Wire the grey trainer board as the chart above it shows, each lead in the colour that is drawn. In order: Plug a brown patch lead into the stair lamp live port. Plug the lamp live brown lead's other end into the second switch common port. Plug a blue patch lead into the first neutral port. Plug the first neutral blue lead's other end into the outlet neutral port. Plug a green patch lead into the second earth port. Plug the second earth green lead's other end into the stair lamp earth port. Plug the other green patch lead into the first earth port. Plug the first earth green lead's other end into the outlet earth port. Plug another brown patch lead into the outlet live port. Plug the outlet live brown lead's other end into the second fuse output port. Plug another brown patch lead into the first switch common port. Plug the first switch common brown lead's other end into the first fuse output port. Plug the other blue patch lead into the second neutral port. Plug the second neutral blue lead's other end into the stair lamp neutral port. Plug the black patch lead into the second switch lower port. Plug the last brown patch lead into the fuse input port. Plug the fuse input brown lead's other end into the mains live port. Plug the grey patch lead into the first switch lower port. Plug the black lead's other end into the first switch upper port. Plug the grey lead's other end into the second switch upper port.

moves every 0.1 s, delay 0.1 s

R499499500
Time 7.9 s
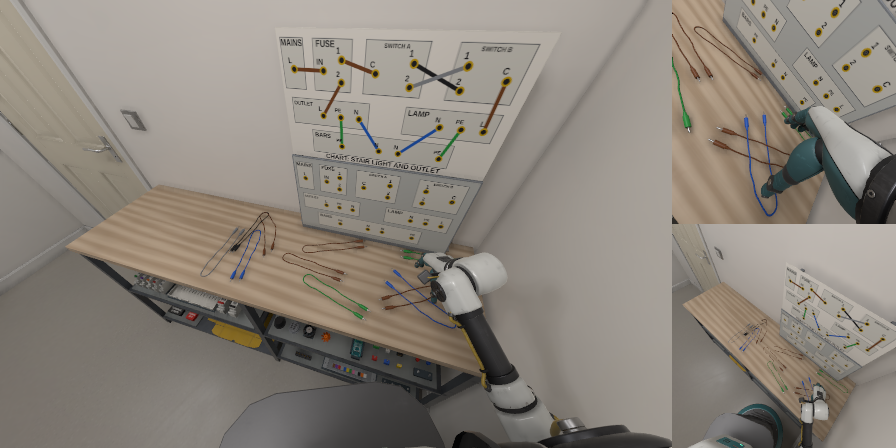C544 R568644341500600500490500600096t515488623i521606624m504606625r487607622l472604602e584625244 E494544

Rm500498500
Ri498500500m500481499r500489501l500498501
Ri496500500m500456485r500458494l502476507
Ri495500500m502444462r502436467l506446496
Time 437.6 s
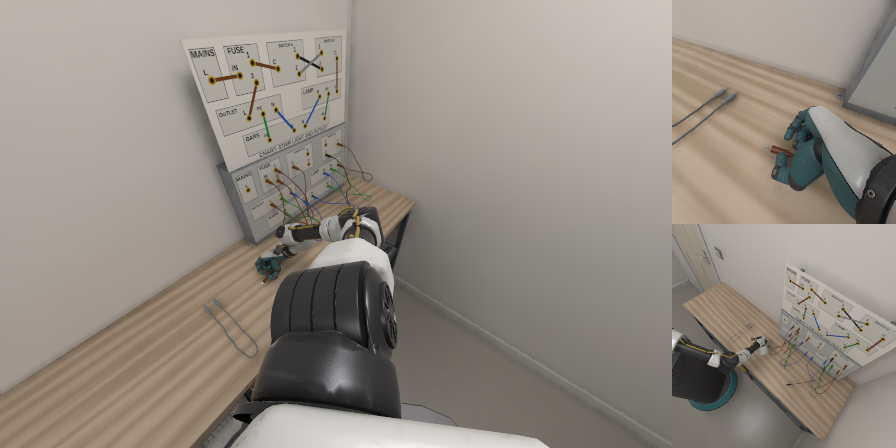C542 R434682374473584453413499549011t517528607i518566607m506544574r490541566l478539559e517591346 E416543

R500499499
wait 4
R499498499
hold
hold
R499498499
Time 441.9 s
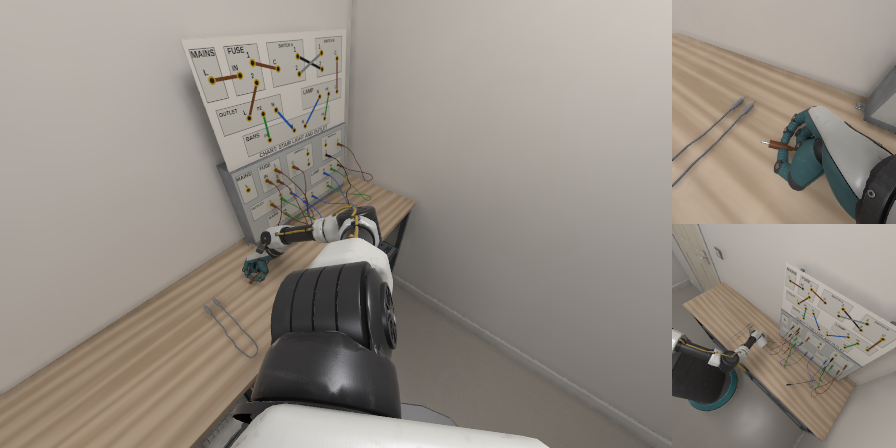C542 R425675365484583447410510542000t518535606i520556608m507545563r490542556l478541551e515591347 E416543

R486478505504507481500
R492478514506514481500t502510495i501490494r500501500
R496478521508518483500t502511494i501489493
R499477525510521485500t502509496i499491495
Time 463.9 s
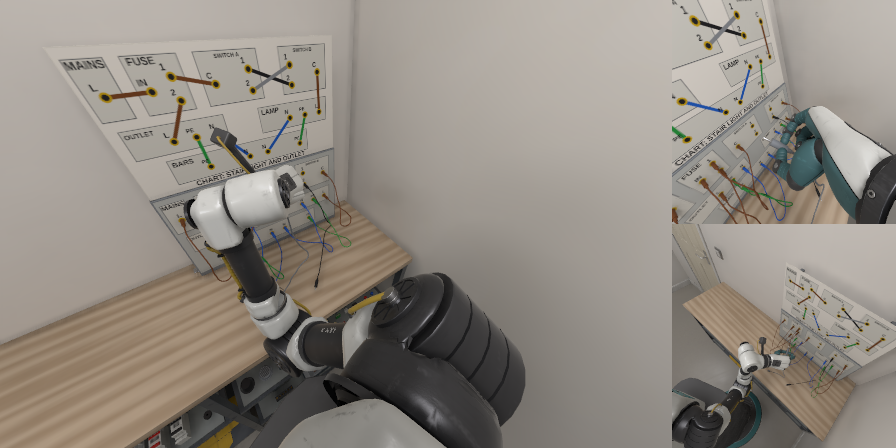C542 R470573365447566554567493574000t520535606i521555608m507545562r490543556l478542551e484618295 E449543

hold
hold
hold
hold
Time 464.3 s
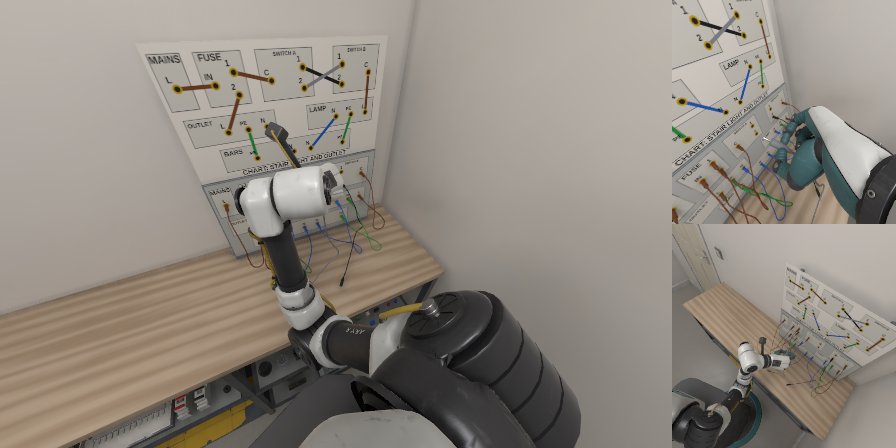C542 R486573368454566560576493565000t520535606i521555608m507545562r490543556l478542551e492618297 E456543

hold
Rt501508497i500490493
R500499499
R499505506499502499500
R498513514497504498500
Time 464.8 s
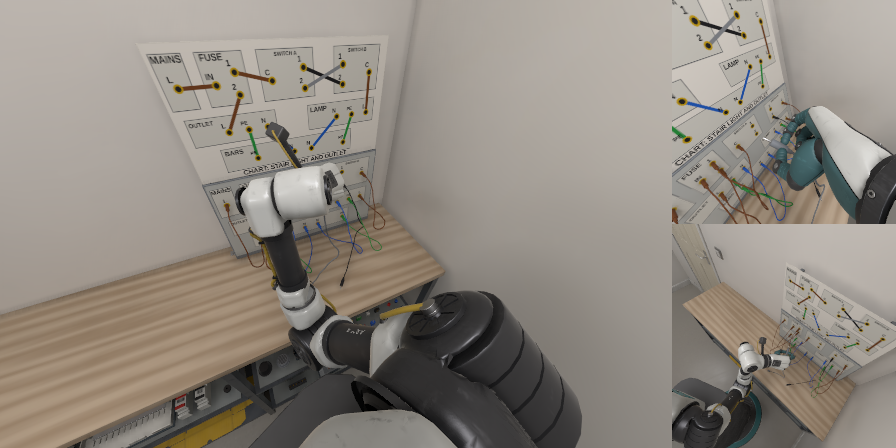C542 R486573368454566560576493565000t519535606i520555608m507545562r490543556l478542551e492618297 E456543

R497523525495506496500
R498531533494507495500
R498537540494508495500
R498539541493509496500t502510495i501489492
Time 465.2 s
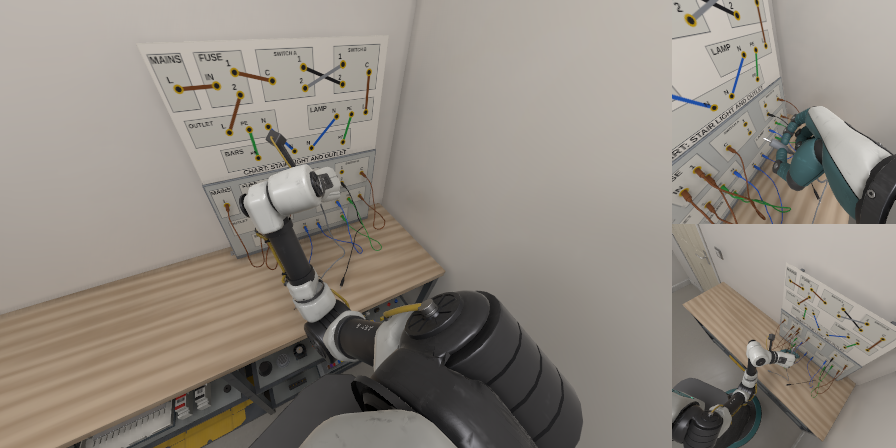C542 R486583378463572559580493559000t519535607i520555608m507545562r490543556l478542551e500620301 E456543

R498539542493509496500t502512494i501488491
R499539541493509497500t502514492i502486490
R499538541494508498500t501516491
R500539541494508498500t502518490i504484488
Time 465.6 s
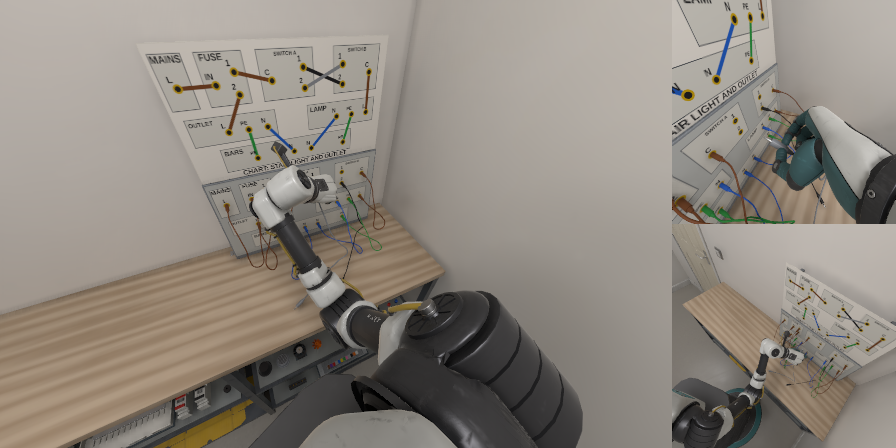C542 R486599394473579555586495550000t520535607i519554608m507545562r490543556l478542551e507620307 E456543

R501539541493507498500t502519489i504483487
R501539540493507499500
R502538539494506500500
R502536537494506500500
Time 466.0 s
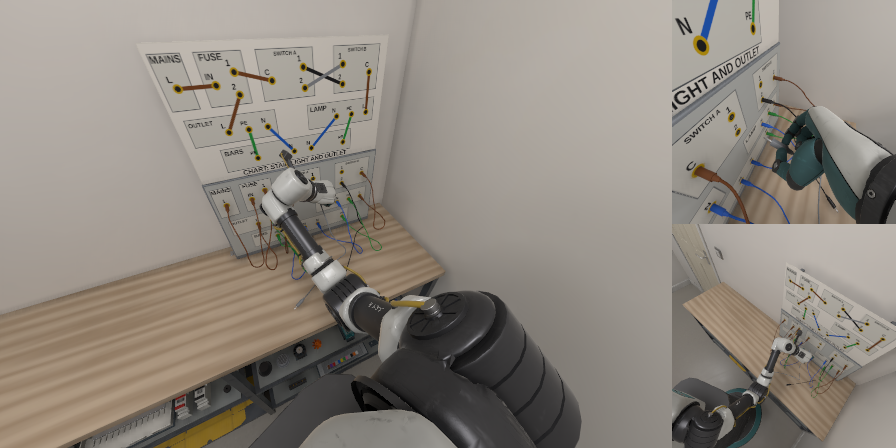C542 R486615410479584550591497542000t520535606i519555608m507545562r490543556l478542551e509615314 E456543

R500527533496504500500
R496517530497503500500
R493507522
R493501516
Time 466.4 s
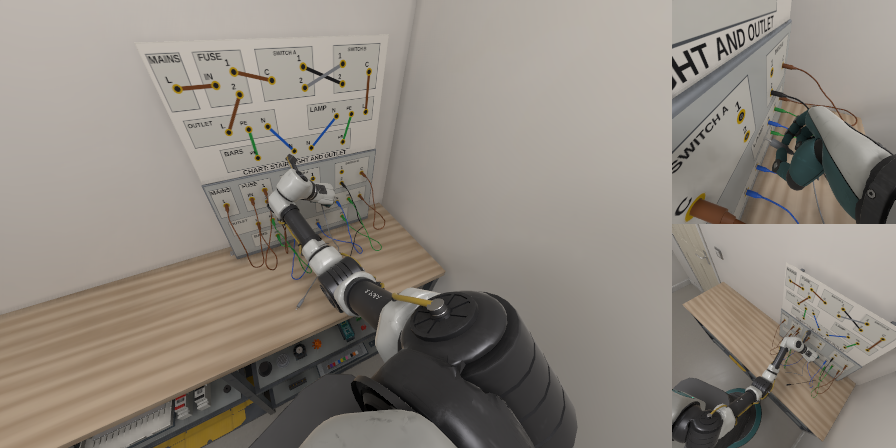C542 R486626423482587546593499537000t520535606i519555608m507545562r490543556l478542551e506608321 E456543

R495498508500500501500
Rt500515492i503486490
Rt500510495i502490494m500501499r500500499l500501499
Rt500508496i502492495
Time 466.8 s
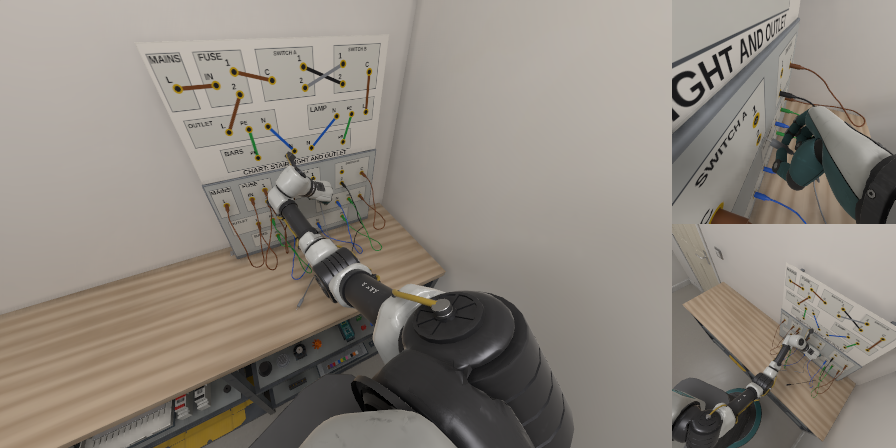C542 R485626426482587546593500537000t520535606i519555608m507545562r490543556l478542551e503604324 E456543

Rt500508496
Rm500500501l501500501
hold
hold
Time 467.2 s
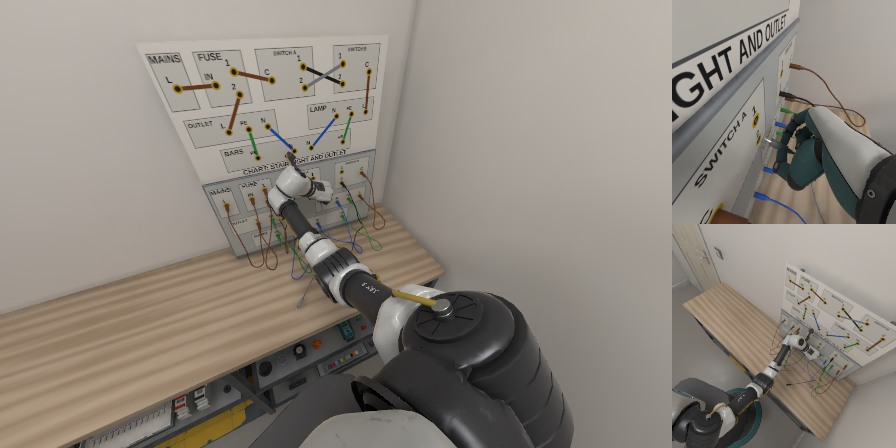C542 R485626426482587546593500537000t519535606i521555608m507546562r490543555l478543550e503604324 E456543

R501498499
hold
hold
hold
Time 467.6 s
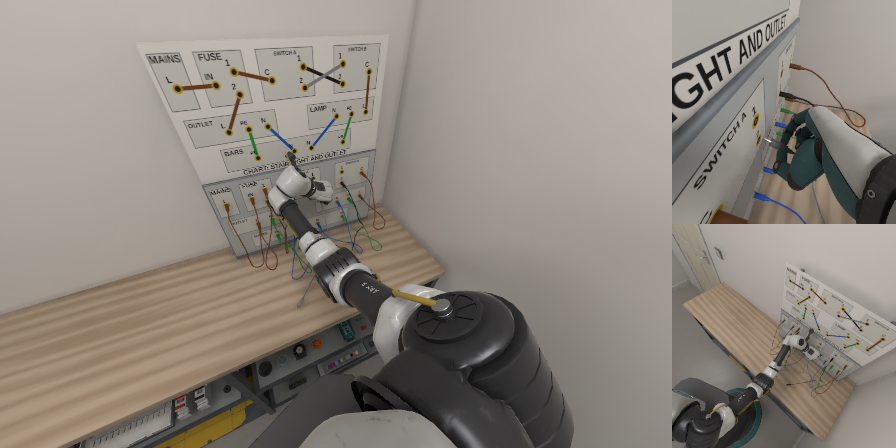C542 R485626427481587546593500537000t519535606i521555608m507546563r490543555l478543551e503604324 E456543

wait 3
R499499498
R499501498500500499500
R498503499499500499500
R498503500
R498501501
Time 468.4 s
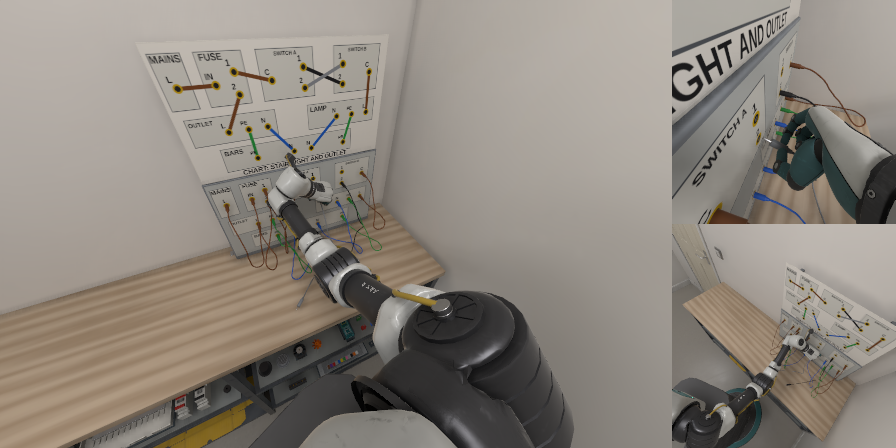C542 R485627427482587545593500537000t519535606i521555608m507546563r490543555l478543551e503603324 E456543

R498500501
R498498502
R498497502
R499494501
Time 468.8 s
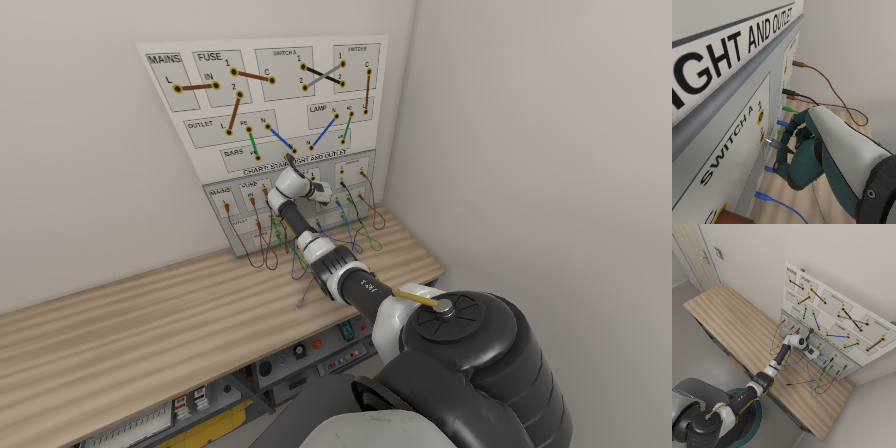C542 R484628428482588545593500537000t519535606i521555608m507546563r490543555l478543551e502602324 E456543

R500492500
R500492499
R500491499i500490493r500500501l500499500
R499491498t502511494i501488492
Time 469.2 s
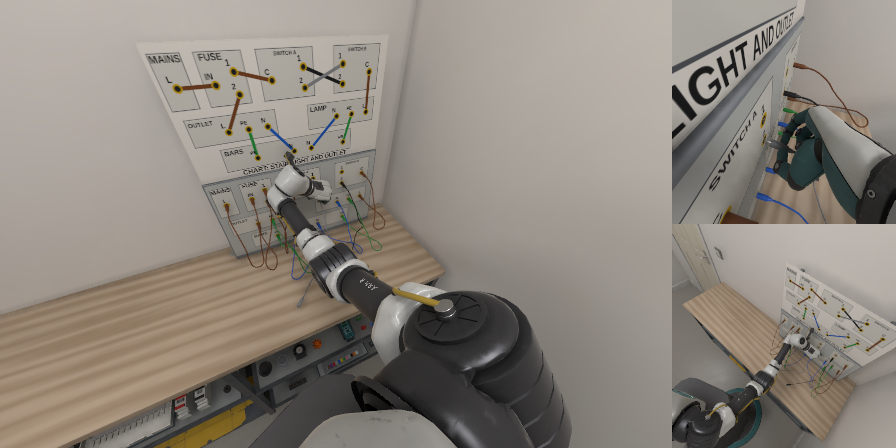C542 R484627428482588545593500537001t518535607i521555608m507546563r490543555l478543551e501601325 E456543

R499491499t502513493i501487491
R499493500t503515491i502485489
R500496501t503517490i504484488
R499496501t503519489i504483487
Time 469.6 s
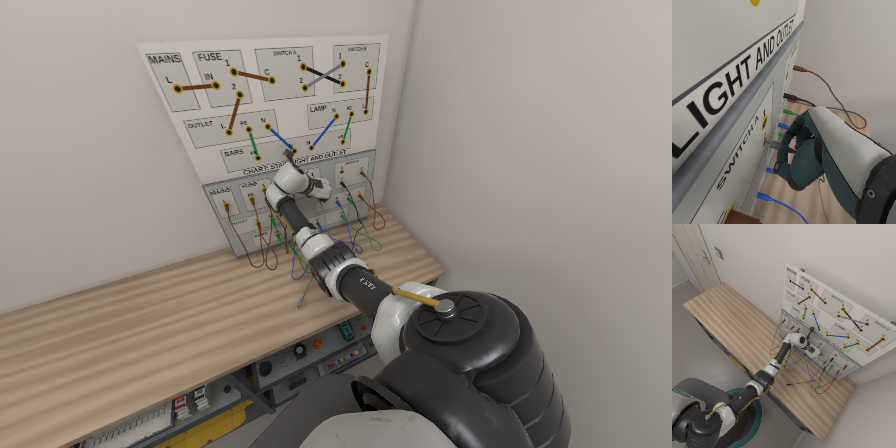C542 R483625429482588545593500537001t518535607i519555608m507546563r490543556l478542551e501600325 E456543

Rt504519489
R500498499500500500500
R501497498
R501497498
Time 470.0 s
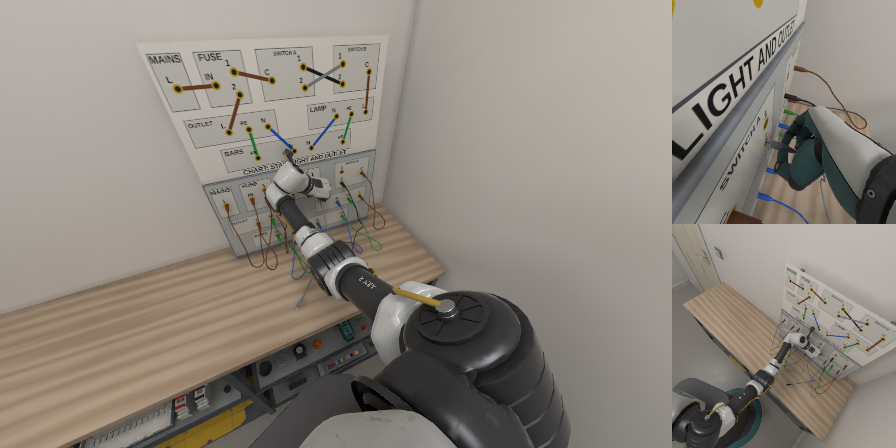C542 R483625429482588545593500537000t518535607i519555608m507546563r490543556l478542551e501600326 E456543

hold
hold
hold
hold
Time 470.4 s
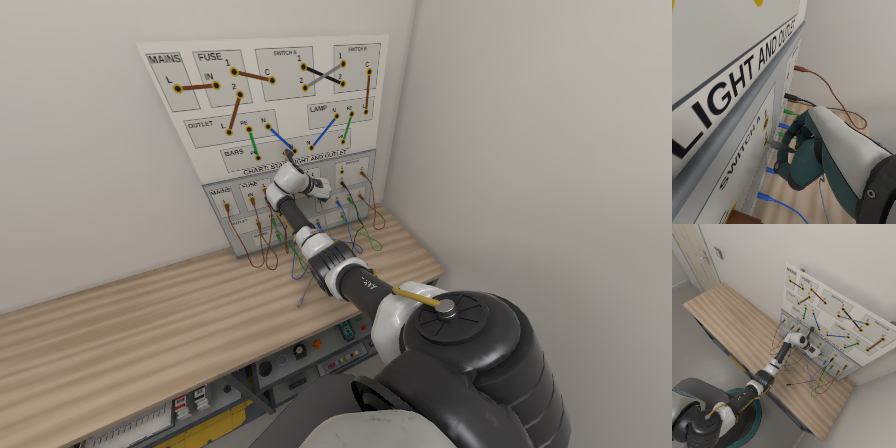C542 R483625429482588544593500537000t518535607i519555608m507546563r490543556l478542551e501600326 E456543

hold
hold
R500496500501500500500t504522486i505480484
R499496501t504523484i506478482
R498495503
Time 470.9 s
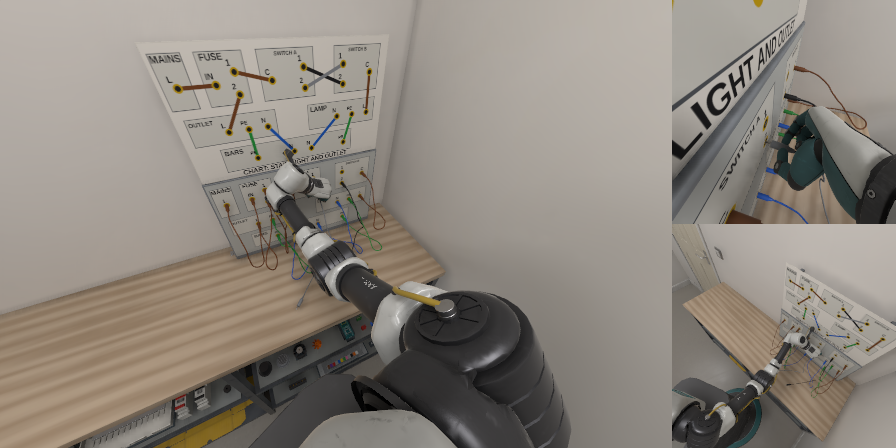C542 R483625429482588544593500537000t518535607i519555608m507546563r490543556l478542551e501600326 E456543

R498496504
R497496504501500501500i506478481
R497496503
R497496504
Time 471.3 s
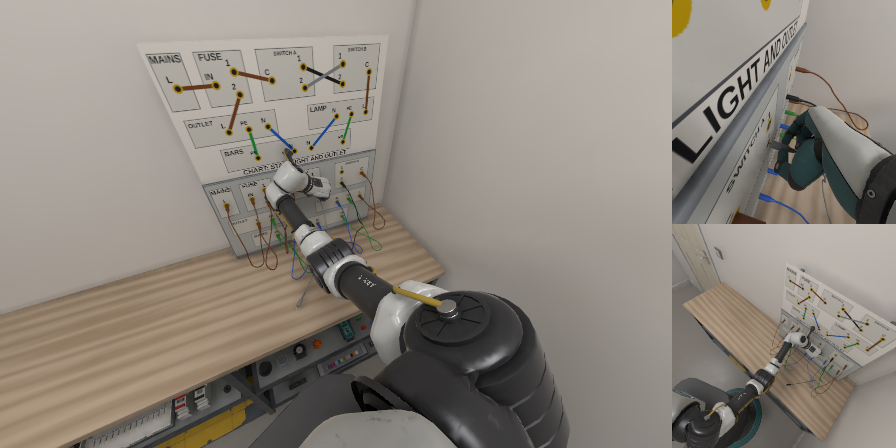C542 R483625430482588545593500537000t517535606i519555609m507546563r490543556l478542551e500598327 E456543

R496496505
R496496505
R496496505
R496496505
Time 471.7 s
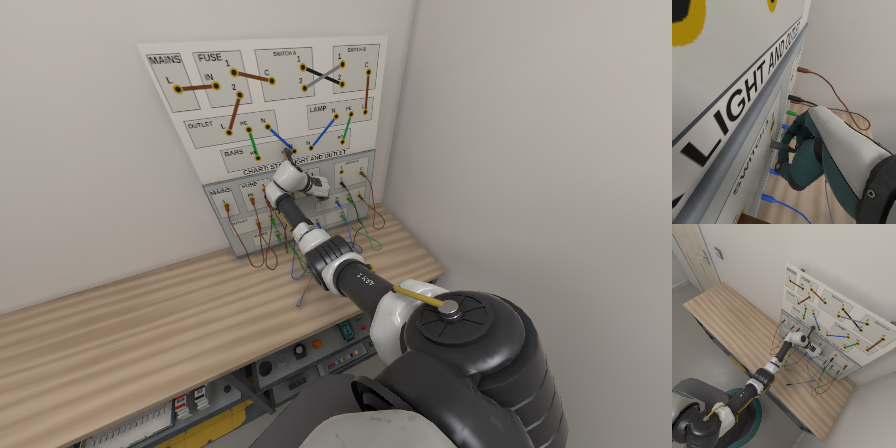C542 R482625432482588545593500537000t517536606i519555609m507546563r490543556l478542551e499597328 E456543

hold
hold
hold
hold
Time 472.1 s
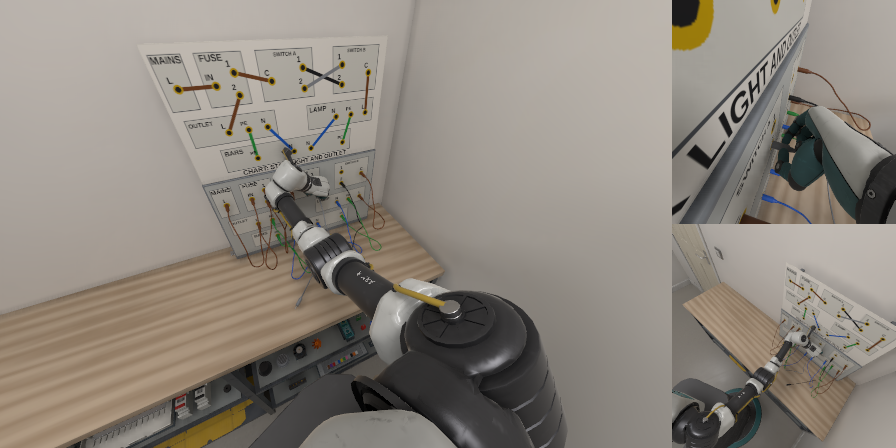C542 R482625432482588545593500537000t517536606i519555609m507546563r490543556l478542551e498596329 E456543

R499496502t503513493i503487491
R501496499501500500500t501500500i500499500
Rt500498500i500502500
R501496498t500495501i499504500
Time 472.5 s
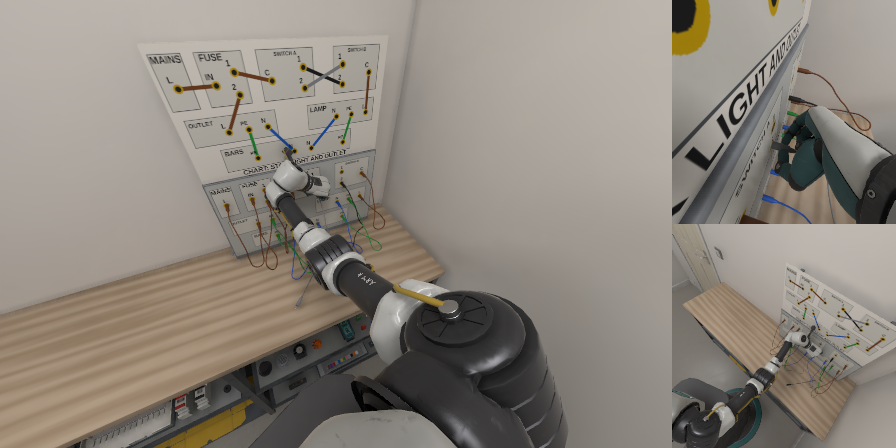C542 R482624432482587546593500537001t516535607i518555609m507546563r490543556l478542551e499597328 E456543

R502492493500499500500t500491501i499512499m500499503r500499502l500499501
R506488486499497501500t501491501i499510499m500498507r500500504l501497503
R512487476497493502500t501498499i500506499m500498507r500499504l501498505
R518492469494487502500i500501500m500499507r500497504
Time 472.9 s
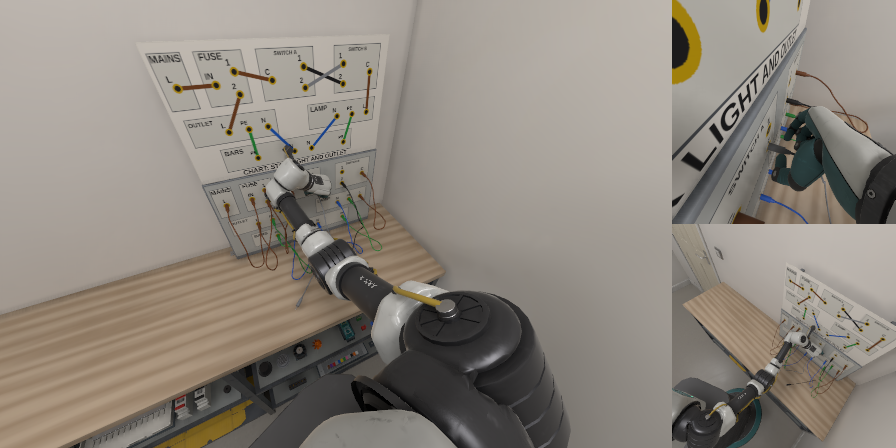C542 R484622429481587545592500539014t517526608i517566608m507544567r490543559l478540553e501599326 E456543

R522502462492479500500m500500505r500497504
R521510459490473499500r500500503l500501503
R517514457490470497500m499500502r500501504
R513512457491468497500r500500502l500500502
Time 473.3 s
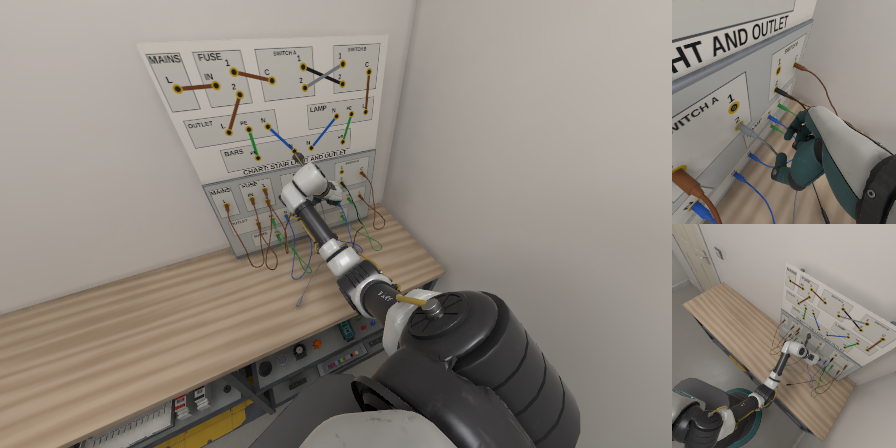C542 R491624415470591529578506562012t518528606i518566608m507544573r490541563l478540557e517612321 E456543

R510511457492468496500r500500502l500500502
R510511458492468495500r500499501
R510511460492468494500l501500501
R510513462492468494500
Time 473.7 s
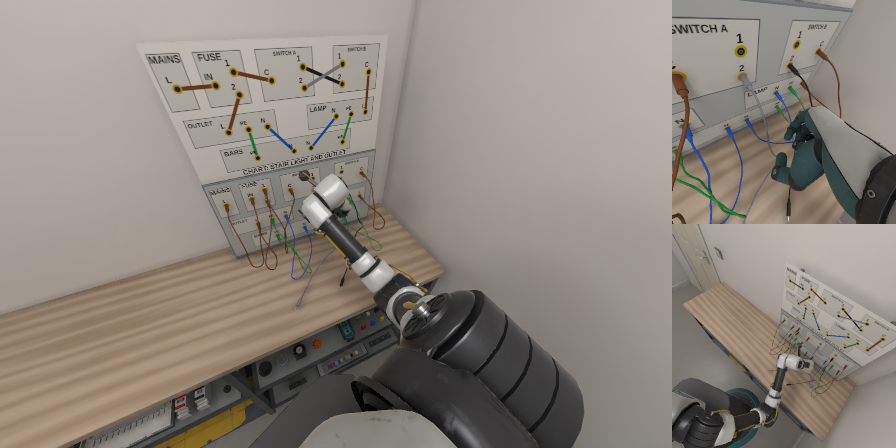C542 R495629398469595506547510588011t517528606i518566608m506543574r490540566l478540559e538617315 E456543

R510515465491468496500
R509518467490469497500l500499500
R507521471490469498500
R504524474490469500500
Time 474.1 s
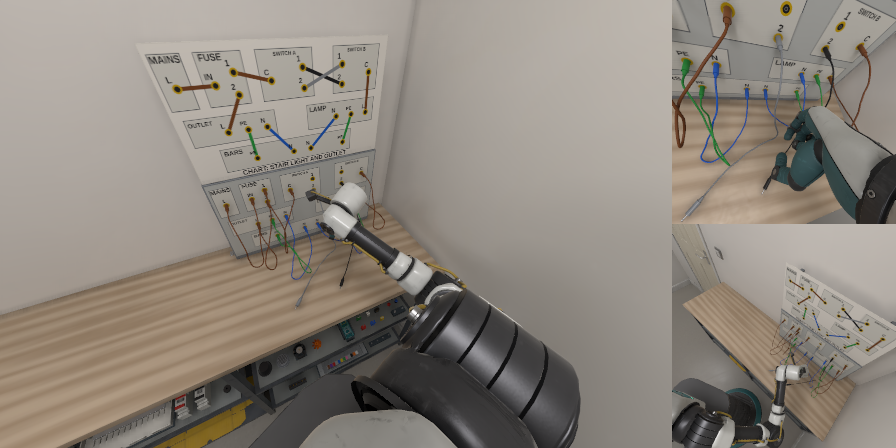C542 R499635384477596484509519598011t517528606i518566608m506543574r490540566l479539559e560612314 E456543

R502528481490469504500
R501530486491470508500
R503533490493470512500
R505534491495471514500
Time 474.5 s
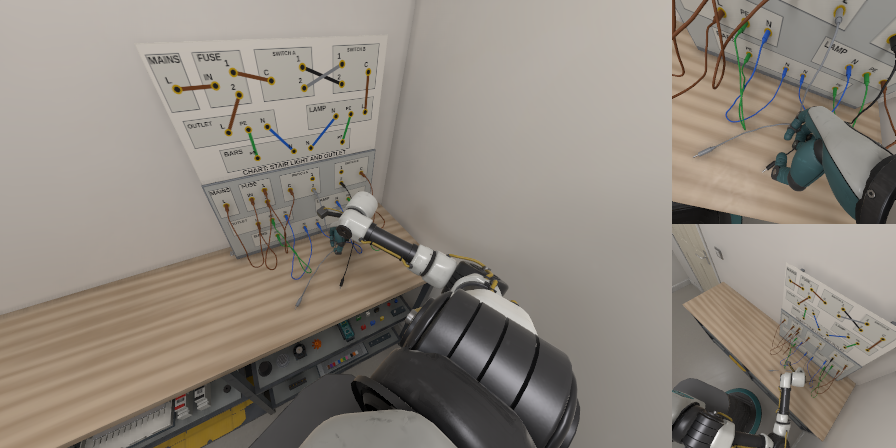C542 R500646376483592464468530590011t517528606i518566608m506543574r490540566l479539559e573603314 E456543

R508534490497473514500
R509532487499475514500
R510529483501476514500
R509527481502478515500
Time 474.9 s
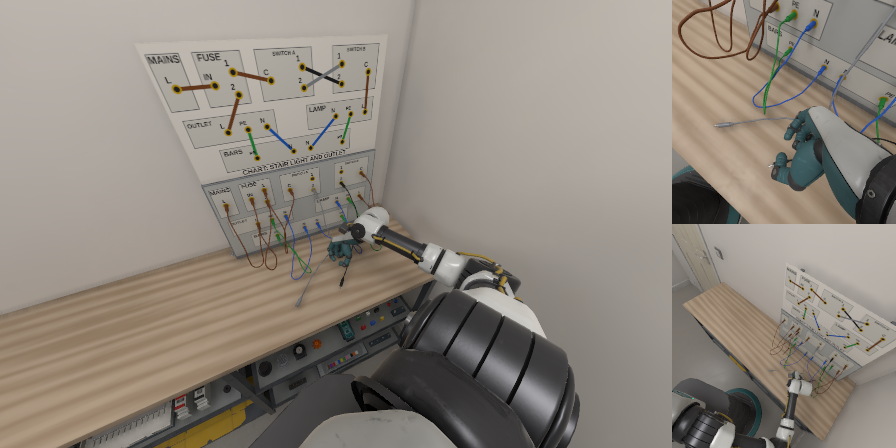C542 R503659371482587454434524571011t517528606i518566608m506543574r490540566l479539559e577600313 E456543

R508526483504480515500
R508526489505483515500
R507528501505488512500
R505529512504493509500
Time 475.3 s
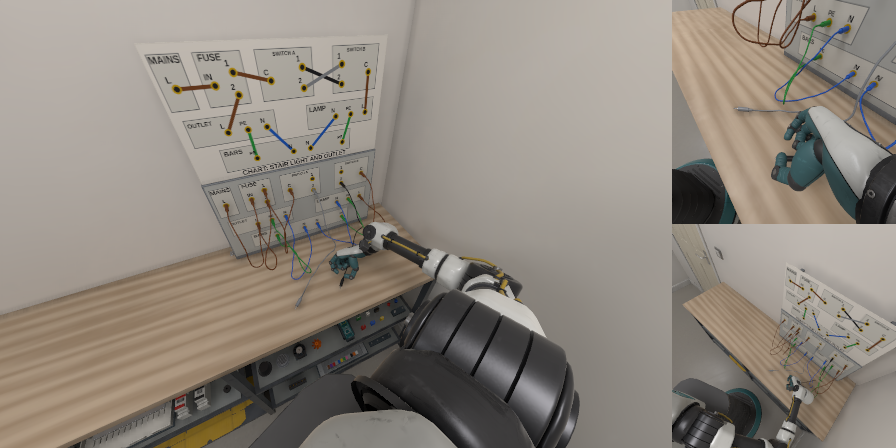C542 R506670366477585453415506553011t517528606i518566608m506543574r490540566l479539559e578601312 E456543

R501527516502497505500
R499522513
R498513506500499500500
R499505502
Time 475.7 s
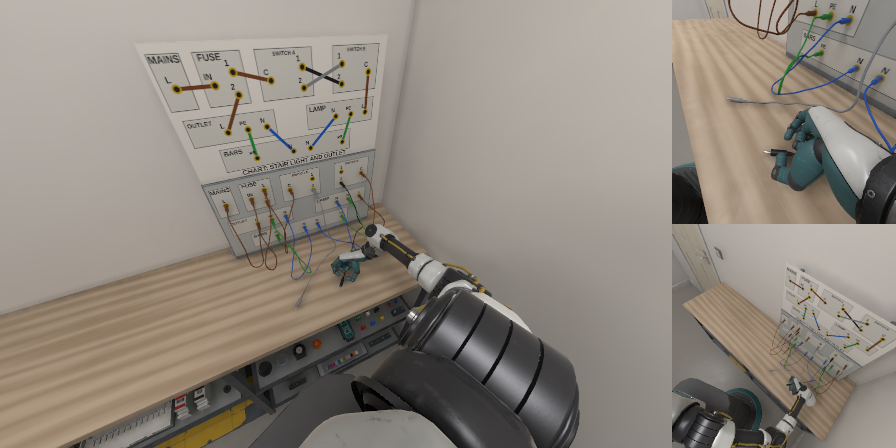C542 R507680371473584454413499550011t517528606i518566608m506543574r490540566l479539559e567608313 E456543

hold
hold
hold
R499504498500499500500
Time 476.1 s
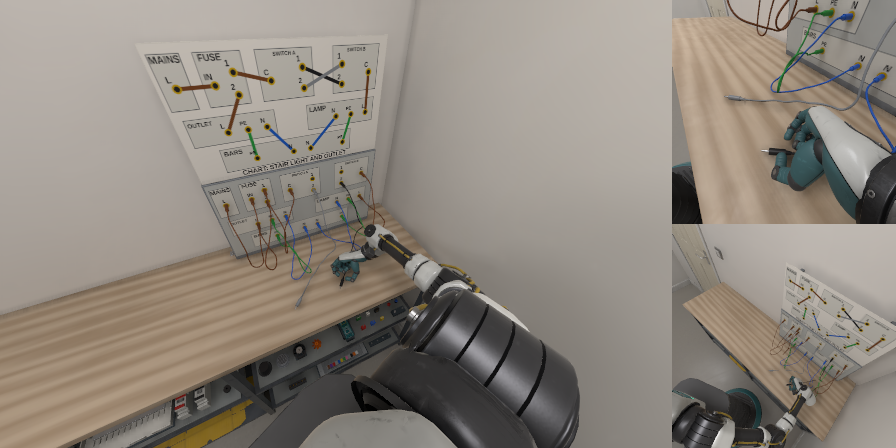C542 R507681372473584454413500549011t517528606i518566608m506543574r490540566l479539559e564609314 E456543

R498510498500498500500
R498512498
R499510499
R500506499
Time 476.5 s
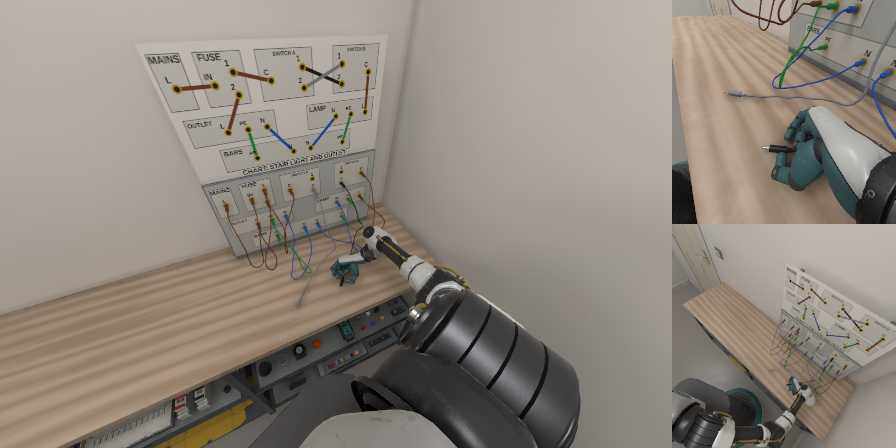C542 R507684371474584453412499547011t517528606i518566608m506543574r490540566l479539559e561611314 E456543

R500503499t500505500i500495500
R500502499
R500502499i501495500
Ri501495500
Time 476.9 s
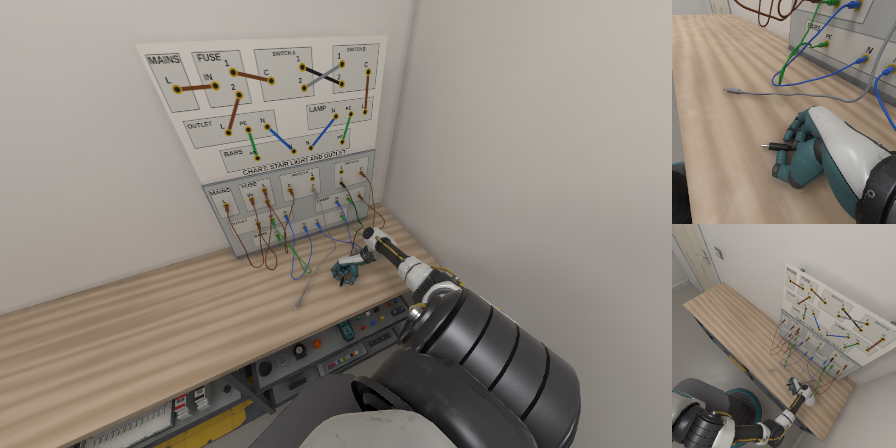C542 R507686372474584453412499548006t518532606i518563608m506543574r490540566l479539559e559612315 E456543

R500502498i500495500
Rt499501500i500495500
Rt499503500i500495500
Rt499500500i500495500
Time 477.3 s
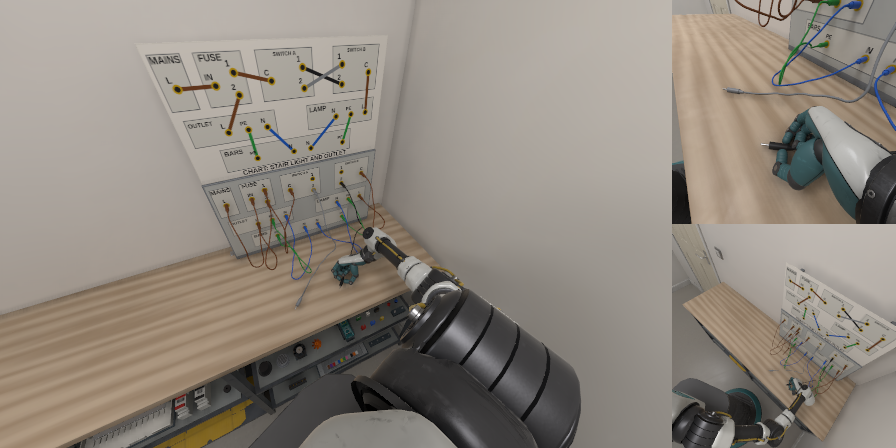C542 R507686372474585453412499548002t518533606i518558608m506543574r490540566l479539559e559612315 E456543

Rt500503498i501496498
R500498498t501511495i502490494m500500498r500501498l500501498
R500494498t502518490i504484489m501500497r500500497l501500497
R500486498t502519489i504483489l501500497
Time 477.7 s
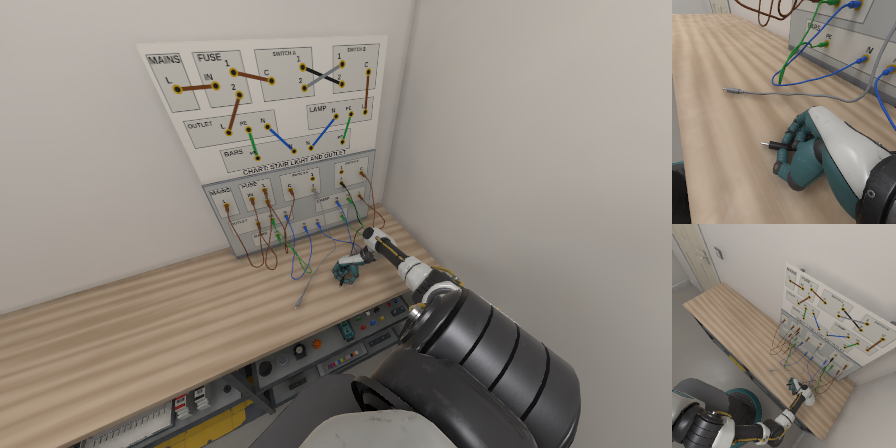C542 R507686372474585453412499547000t518534606i519556607m506543573r490540565l479539558e559612315 E456543

R500481498t501515492i503487492m500500497r500500497l501501497
R499484498t500510495i502491495m500500497r500500497l501501498
R499492498t500508496i501492496m500500497l500500498
Rm500500497r500500497l500500498
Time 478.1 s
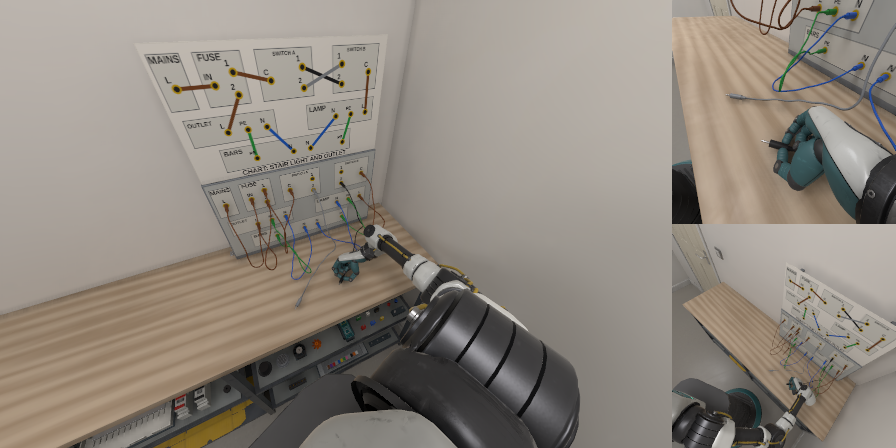C542 R507681371474585453412500548000t518535606i519556607m506543569r491540561l480540555e563610314 E456543

Rm500500497l500500498
hold
Rm500500497r499501498l500501498
R499497499500500499500
R500492499501502498500
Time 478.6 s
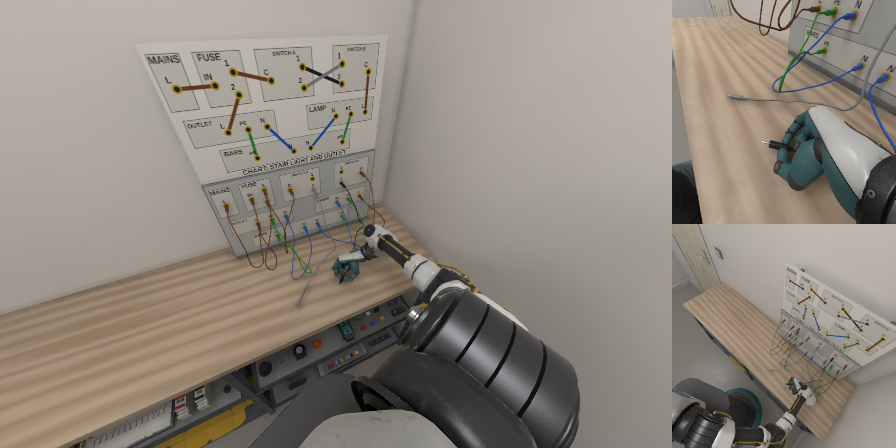C542 R507681371474584453412500548000t518535606i519555607m507543565r490540558l479540553e564610314 E456543

R500484499501505497500m500501499r500501499l500501499
R500474500498509493500
R499466503495511490500
R499461507493514488500m500501499r500502499
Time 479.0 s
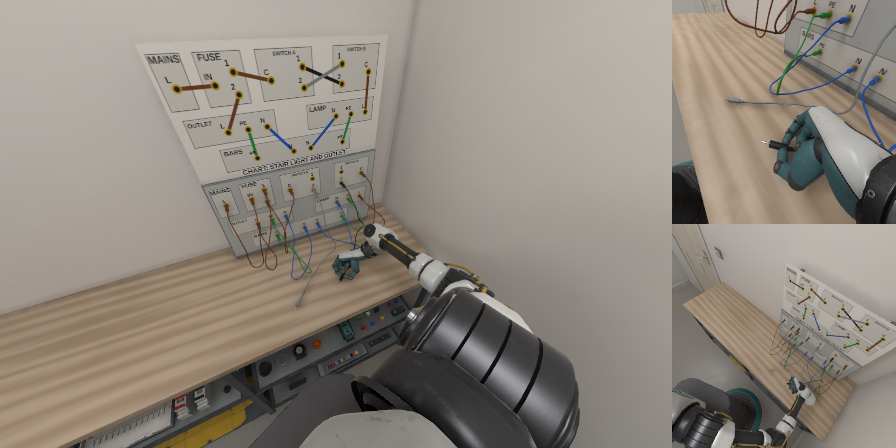C542 R507676371475585454415503552000t518535606i519555607m507544563r490541557l478541551e569607313 E456543

R498460510493516487500t501511495i502490495
R496460510493518487500t501513493i502489493m500501500
R495460510494519487500t502514492i503487492
R493460510495520487500t502516490i503485490
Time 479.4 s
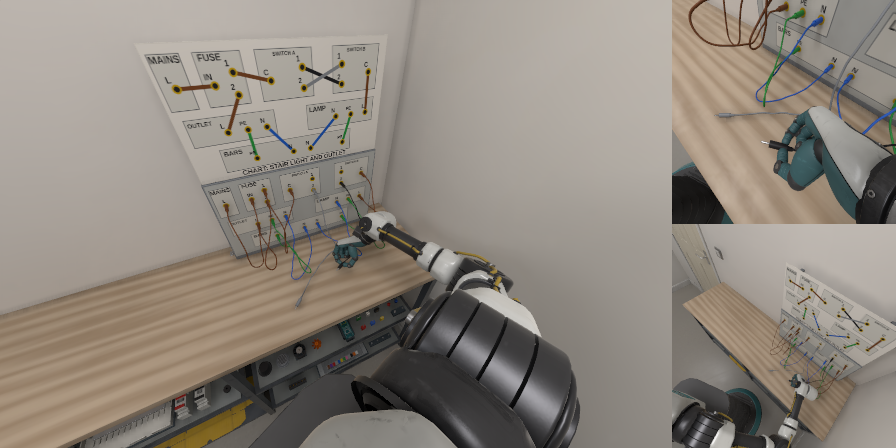C542 R507662375480585451429522567000t518535606i520556608m507545562r490543556l478542551e575600315 E456543

R491458510496522487500t503518489i501484489
R490457510497524488500
R490457510499526488500t502518489
R492460511501527490500
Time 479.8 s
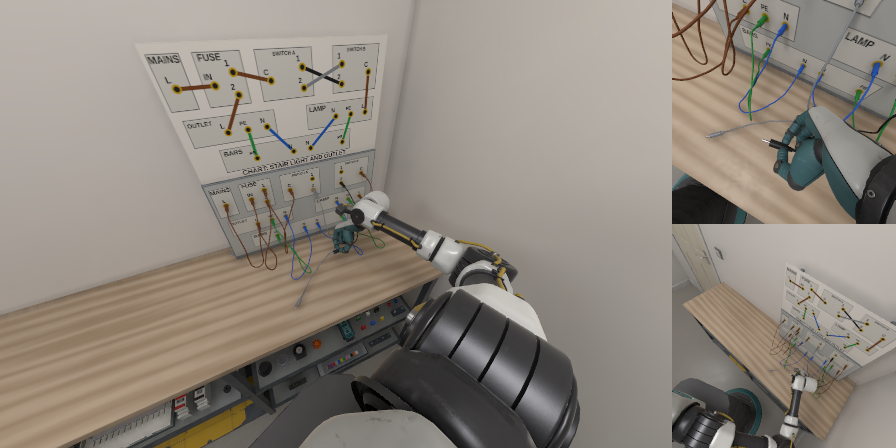C542 R504647379481586452454535582000t518535606i519555607m507545563r490543556l478542551e576596318 E456543

R492462512502528491500
R493468513504528493500
R493472514505528494500
R493478513506528495500
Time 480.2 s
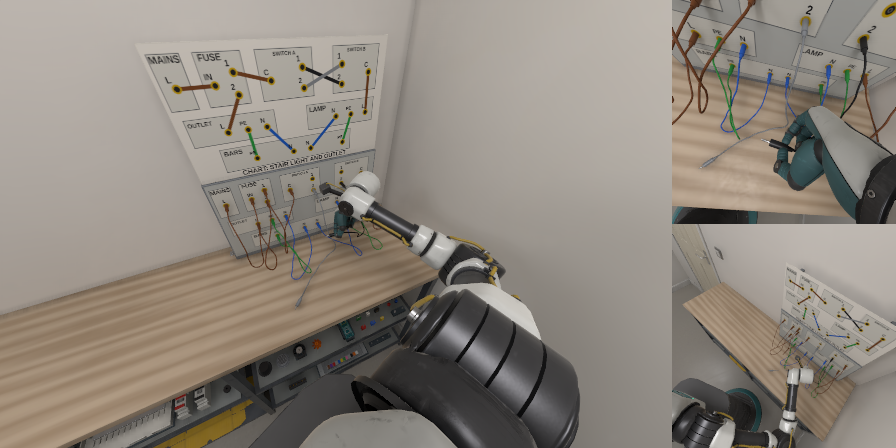C542 R501633384476589462490537593000t518536606i519555608m507545563r490543556l478542551e571598321 E456543

R491481512506528496500
R490484512505528498500
R489486513505528500500
R489487515505528502500
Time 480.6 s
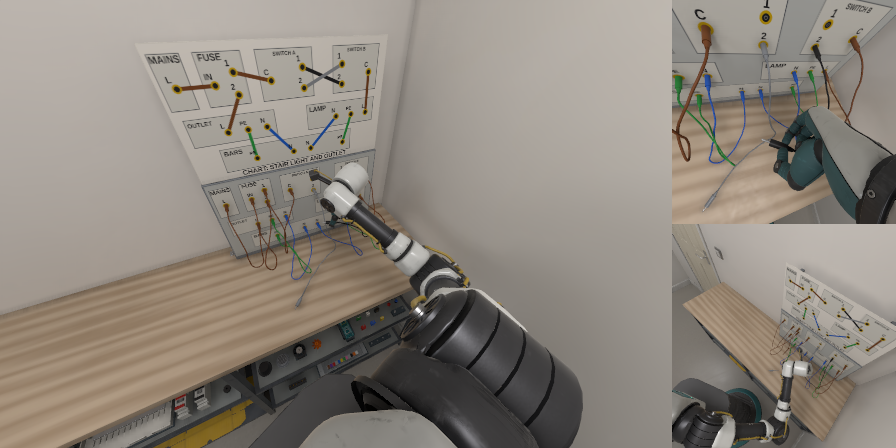C542 R498626390469593479526529592000t518536606i519555608m507545563r490543556l478542551e556607321 E456543

R489488518505528503500
R489487522505528504500
R489487525505528505500t501514492i503487491m500500499
R488487528506527506500i503486491
